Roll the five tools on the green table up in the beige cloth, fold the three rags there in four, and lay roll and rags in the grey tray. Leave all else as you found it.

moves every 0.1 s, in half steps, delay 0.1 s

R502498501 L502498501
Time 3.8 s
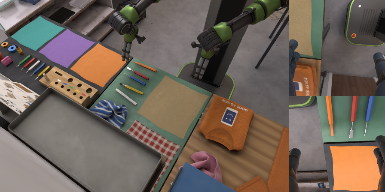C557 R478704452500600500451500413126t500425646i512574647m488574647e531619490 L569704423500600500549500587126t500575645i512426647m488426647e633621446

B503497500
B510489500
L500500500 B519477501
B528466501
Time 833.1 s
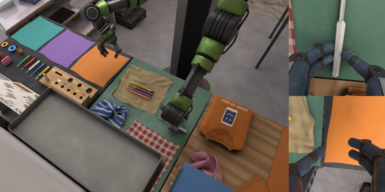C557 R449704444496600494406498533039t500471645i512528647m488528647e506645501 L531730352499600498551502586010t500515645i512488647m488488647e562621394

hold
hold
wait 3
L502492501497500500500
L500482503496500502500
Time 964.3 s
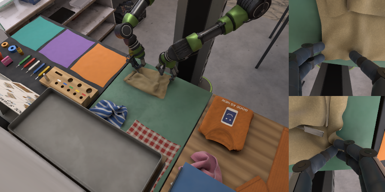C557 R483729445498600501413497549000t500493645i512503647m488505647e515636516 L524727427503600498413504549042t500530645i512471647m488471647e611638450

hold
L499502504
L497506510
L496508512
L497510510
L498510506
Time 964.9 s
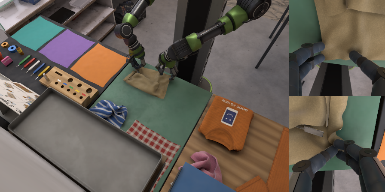C557 R483729445498600501413497549000t500493645i512503647m488505647e515636516 L523728428503600498413504549042t500530645i512471647m488471647e610638449

L500510503
L502510501
L503512500
hold
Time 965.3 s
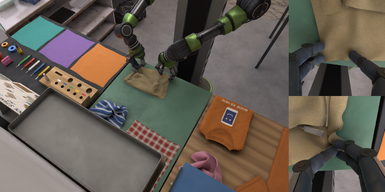C557 R483729445498600501413497549000t500493645i512503647m488505647e515636516 L523729428503600498413503549040t500529645i512471647m488471647e610638449

hold
Lt500503501
hold
Lt500503502
Lt500499501i500504500m500504500
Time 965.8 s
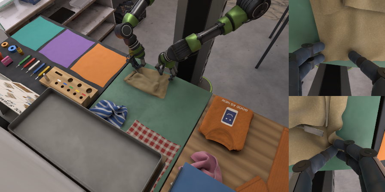C557 R483729445498600501413497549000t500493645i512503647m488505647e515636516 L523729428502600499413502549040t500529645i512471647m488471647e610638449

L502510501t500497501i500505500m500505500
Lt500496501i500505500
L502510501i500505500m500505500
Lt500497501i500505500m500505500
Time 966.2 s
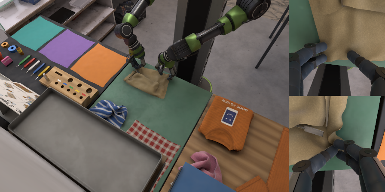C557 R483729445498600501413498549000t500493645i512503647m488505647e515636516 L522729429502600499413502549032t500525645i512476647m488476646e610638449

L504510501t500496501i500505500m500505500
L504510501i500505500m500505500
L503510502t500496500i500505500m500505500
Lt500496500i500505500m500505500
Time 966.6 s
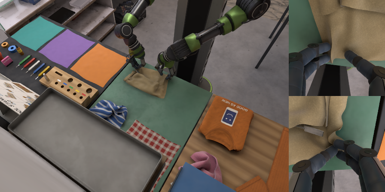C557 R483729445498600501413498549000t500493645i512503647m488505647e515636516 L522729429502600499413502549022t500521645i512482647m488482647e610638449

L503510502t500496500i500505500m500505500
L503510502t500497501i500505500m500505500
Lt500497501i500505500m500505500
L503510502t500498501i500505500m500505500
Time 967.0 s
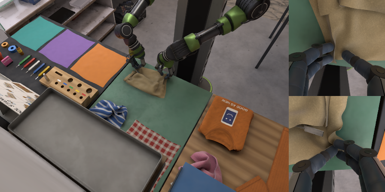C557 R483729445498600501413497549000t500493645i512503647m488505647e515636516 L521729429502600498413503549011t500516645i512487647m488488646e609638449

L503510502t500497501i500505500m500505500
L503510502500500497500t500497501i500505500m500505500
L503510502t500497501i500505500m500505500
Lt500502501i500505500m500505500
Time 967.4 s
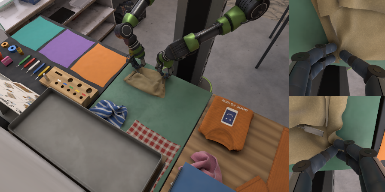C557 R483729445498600501413497549000t500493645i512503647m488505647e515636516 L521729429502600498413503549004t500513645i512491647m488491647e609638449

Li500506500m500506500
Li500506499m500501499
Lt500501500i500504499m500502499
L503512502t500494498i500505497m500505497
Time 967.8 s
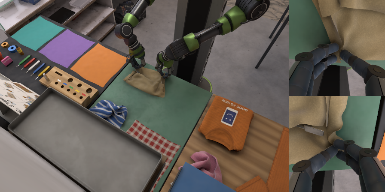C557 R484729445498600501413497549000t500493645i512503647m488505647e515636516 L521729429503600498413503549002t500514645i512496647m488494647e609638448

Lt500489496i500508496m500510496
Lt500485494i500511494m500513494
R500498500 L504504501m500512495
R499494502 L504496501
R499488502 L504490501
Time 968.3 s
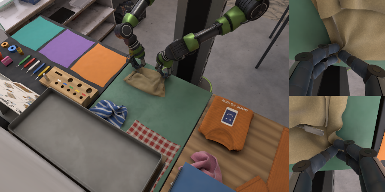C557 R483729445498600501413497549000t500493645i512503647m488505647e515636516 L521729429503600498413503549000t500510644i512496646m488495646e609638448

R499486502501500498500 L504484498
R498484499502500497500 L501478496502500497500
R496482495506500495500 L499474492506500495500
R493478492509500494500 L496474489509500494500
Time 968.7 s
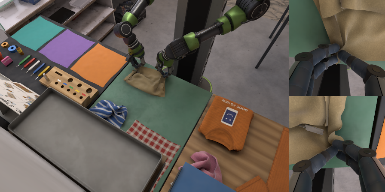C557 R483727445499600502413498549000t500494645i512501646m488505647e515636516 L521727429504600499413504549000t500510644i512496646m488496646e609638449

R493478490511500496500 L494474485509500494500
R492480487512500494500 L492476484513500492500
R492484487514500491500 L489476482514500491500
R491484486517500490500 L489478479517500490500
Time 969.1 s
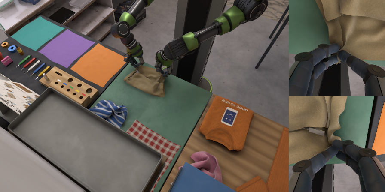C557 R482723443502600508413498549000t500494645i512501646m488505647e512637512 L520722426508600506413504549000t500510644i512496646m488496646e605639448

R490484483517500490500 L489480479517500490500
R492486481517500490500 L487484478517500490500
R492488481517500490500 L488486476516500489500
R489490482517500490500 L487490475516500489500
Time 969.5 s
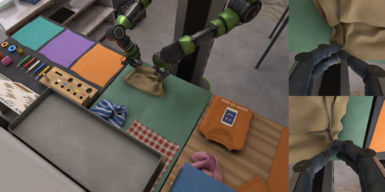C557 R480721440508598519413498549000t500494645i512500645m488505647e507638505 L518719423513598516413504550000t500510644i512496646m488497646e597639444

R489492482517500490500 L487490475517500490500
R489492479518500489500 L485492474518500489500
R490494477518500489500 L485494471518500489500
R488494476518500489500 L485496471518500489500
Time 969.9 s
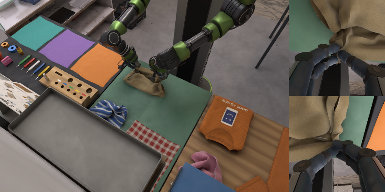C557 R478719437514595529412498548000t500494645i512500645m488505647e500639496 L515717418519595526413504550000t500510644i512496646m488497646e588638438

R489496479517500490500 L485496471517500490500
R489498479517500490500 L486498472517500490500
R489500482516500492500 L485500474516500492500
R490502483516500492500 L487504475514500491500
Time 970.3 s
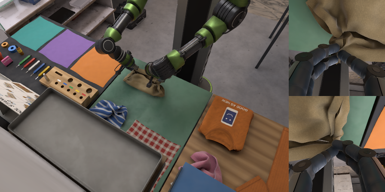C557 R476719433520590539412498548000t500494645i512500645m488505647e494638486 L512717413525590536414504550000t500510644i512496646m488497646e579635430

R490502483514500491500 L488506476513500492500
R492504484514500491500 L488508476514500491500
R492504484513500492500 L490508480513500492500
L494506485509500494500
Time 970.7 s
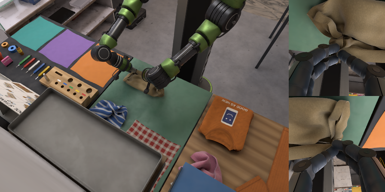C557 R475720430524585547412499548000t500494645i512500645m488505647e488635477 L510718409530585544414504551000t500510644i512496646m488497646e569631422

R498500496504500498500
hold
hold
hold
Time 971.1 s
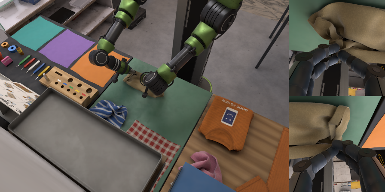C557 R474720429526583550412499548000t500494645i512500645m488505647e487635475 L509719408531583547414504551000t500510644i512496646m488497646e567630420

hold
hold
hold
R498500496499500502500 L498500496490500507500
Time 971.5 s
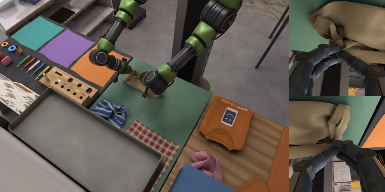C557 R474720429526583550412499548000t500494645i512500645m488505647e487635475 L509719408531583546414504551000t500510644i512496646m488497646e567630420

R496500492 L496500492480500513500
R494500488 L494502488482500511500
R494500485503500500500 L494502485491500506500
R492504484504500498500 L490506483501500498500
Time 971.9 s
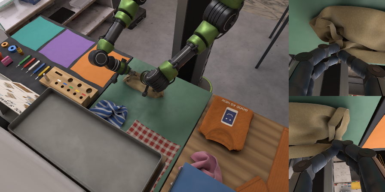C557 R473720428525583549412498548000t500494645i512500645m488505647e485634473 L508719406526588539414503551000t500510644i512496646m488497646e570632423

R492506481505500496500 L490508480505500496500
R490508480506500495500 L489508479508500496500
R490506480509500494500 L489508479509500494500
R490508480511500496500 L489510479511500496500
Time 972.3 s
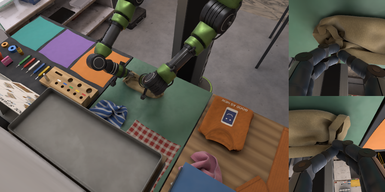C557 R471721424527581552412499548000t500494645i512500645m488505647e480630464 L506721403528586542414503551000t500510644i512496646m488497646e562627416

R490506483511500496500 L492504481509500494500
R494502488508500496500 L498500489e428424433
Re473466457 L502496497502500497500e457452460
hold
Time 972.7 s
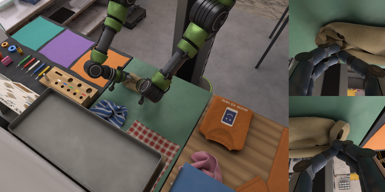C557 R470723422529577557412498548000t500494645i512500645m488505647e473622453 L505722399531583546414503551000t500510644i512496646m488497646e552617406

hold
hold
hold
hold
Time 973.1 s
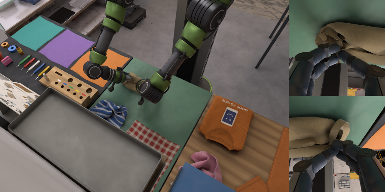C557 R470722422530576557412498548000t500494645i512500645m488505647e472621452 L505722400531583547414504551000t500510644i512496646m488497646e550614404

hold
hold
R502496504
hold
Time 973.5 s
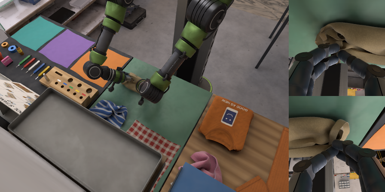C557 R470723421530576557412498548000t500494645i512500645m488505647e472621452 L505722399531583547414504551000t500510644i512496646m488497646e550614404

hold
R503496502
hold
hold
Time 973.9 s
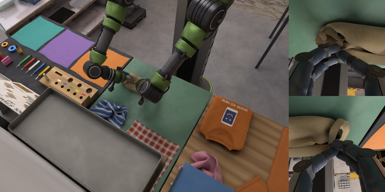C557 R470722422530576557412498548000t500494645i512500645m488505647e473622453 L505722400531583547414504551000t500510644i512496646m488497646e550615404

hold
hold
hold
hold
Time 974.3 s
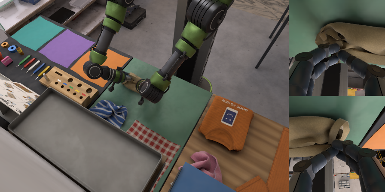C557 R470722421530576557412498548000t500494645i512500645m488505647e473622453 L505722399531583547414504551000t500510644i512496646m488497646e550615404

hold
hold
hold
hold
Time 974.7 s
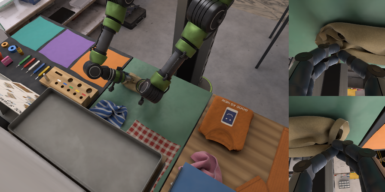C557 R470722421530576557412498548000t500494645i512500645m488505647e473622453 L505722400531583547414504551000t500510644i512496646m488497646e550615404

hold
hold
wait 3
R500496497492500504500 L498496496498500503500
R497494490486500509500 L494496491494500505500
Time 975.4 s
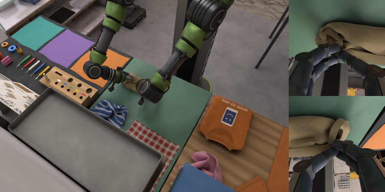C557 R469722421529577557412499548000t500495645i512500645m488505647e473622453 L505722399531583546414504551000t500510644i512496646m488497646e550615404

R494494488479500511500 L492496487490500507500
R492492487478500513500 L497494488487500508500
R494494485478500513500 L497494488487500508500
R492496484479500511500 L495494486488500506500
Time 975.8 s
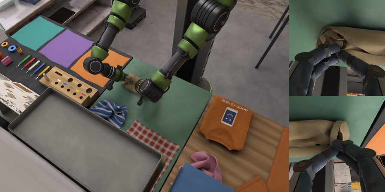C557 R468722418524586546412498548000t500495645i512500645m488505647e480630464 L503722397527587541414503551000t500510644i512496646m488497646e557622410

R493498482482500511500 L492498484488500506500
R490498483486500509500 L492498484488500506500
R490500483487500508500 L492498484487500508500
R490498483488500506500 L492498484488500509500
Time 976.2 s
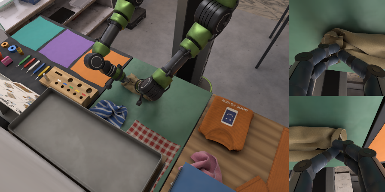C557 R466722415518591537412498548000t500496644i512501646m488501646e482632468 L501722393524591534414504550000t500510644i512496646m488497646e560624412

R490500483488500506500 L494500485488500509500
R492500484490500507500 L492500484490500507500
L496500489492500504500
R499500494496500502500
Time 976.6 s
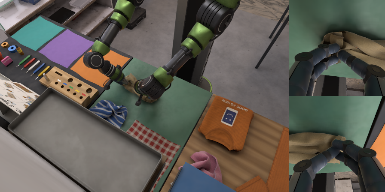C557 R464722412515594532412498548000t500496644i512501646m488501646e483632468 L500722391520594529414503550000t500510644i512496646m488497646e561625414

hold
hold
hold
hold
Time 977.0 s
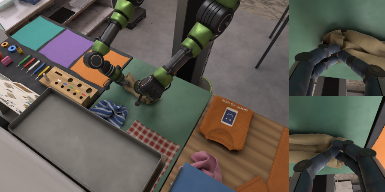C557 R464722412515594531412498548000t500496644i512501646m488501646e483632468 L500722390520594528414504550000t500510644i512496646m488497646e561625414

R502498501
hold
hold
hold
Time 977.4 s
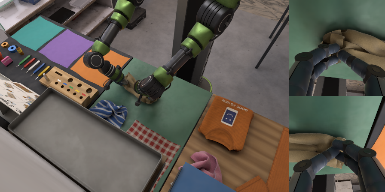C557 R464722412515594531412498548000t500496644i512501646m488501646e483632468 L500722390520594528414504550000t500510644i512496646m488497646e561625414

hold
hold
hold
hold
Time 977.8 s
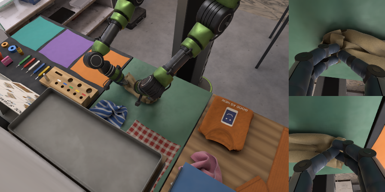C557 R464722412515594531412498548000t500496644i512501646m488501646e483632468 L500722390520594528414504550000t500510644i512496646m488497646e561625414

hold
hold
hold
hold
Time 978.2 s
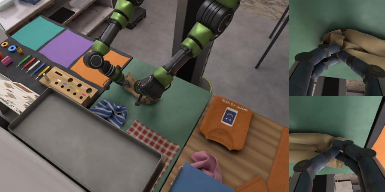C557 R464722412515594531412498548000t500496644i512501646m488501646e483632468 L500722390520594528414504550000t500510644i512496646m488497646e561625414

hold
hold
hold
hold
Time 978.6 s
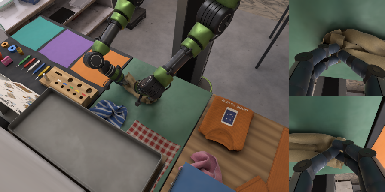C557 R464722412515594531412498548000t500496644i512501646m488501646e483632468 L500722390520594528414504550000t500510644i512496646m488497646e561625414

hold
hold
hold
hold
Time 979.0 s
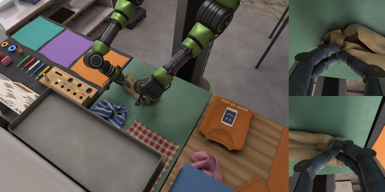C557 R464722412515594531412498548000t500496644i512501646m488501646e483632468 L500722390520594528414504550000t500510644i512496646m488497646e561625414

hold
hold
hold
hold
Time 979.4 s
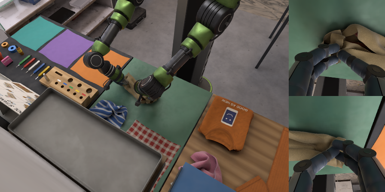C557 R464722412515594531412498548000t500496644i512501646m488501646e483632468 L500722390520594528414504550000t500510644i512496646m488497646e561625414

hold
hold
hold
hold
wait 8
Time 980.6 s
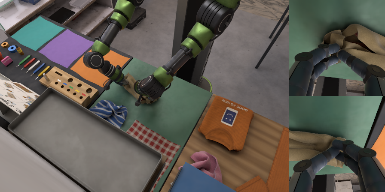C557 R464722412515594531412498548000t500496644i512501646m488501646e483632468 L500722390520594528414504550000t500510644i512496646m488497646e561625414

hold
hold
hold
hold
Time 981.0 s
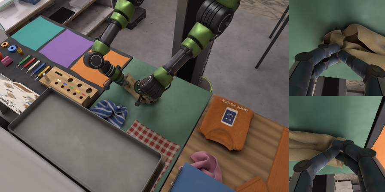C557 R464722412515594531412498548000t500496644i512501646m488501646e483632468 L500722390520594528414504550000t500510644i512496646m488497646e561625414

hold
hold
hold
hold
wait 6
